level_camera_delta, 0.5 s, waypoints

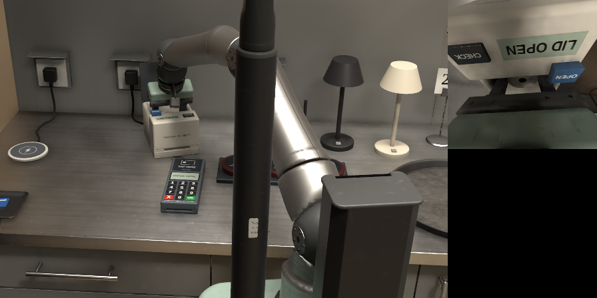R -139 731 1588, -10 93 35, -96 0 -27, 59. Base. Camera 790, 1 46 89, 100 -1 0

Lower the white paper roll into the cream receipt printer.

R500492500500500500515 B500500500
